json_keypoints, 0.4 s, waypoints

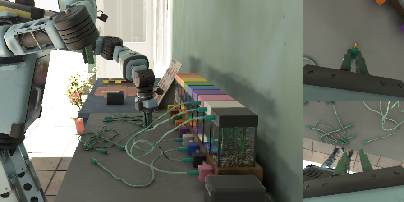R 284 -139 1174, 19 10 -98, 44 -90 -1, 30. L 507 69 878, 10 5 -99, 45 -89 0, 12. Base. Camera 420 -1527 1294, 6 98 -19, 100 -6 1
{"right": {"points": [261.3, -150.7, 1290.8, 273.3, -116.2, 1173.8, 295.5, -161.2, 1173.5]}, "left": {"points": [495.3, 63.5, 997.6, 514.0, 54.9, 878.2, 499.5, 83.9, 878.3]}, "base": [0.0, 0.0, 0.000]}

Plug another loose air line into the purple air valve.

{"right": {"points": [261.2, -150.8, 1289.7, 273.1, -116.1, 1172.7, 295.2, -161.1, 1172.4]}, "left": {"points": [556.9, 2.6, 995.9, 572.4, -6.9, 876.8, 571.4, 13.1, 876.8]}, "base": [-0.1, 0.0, 0.000]}
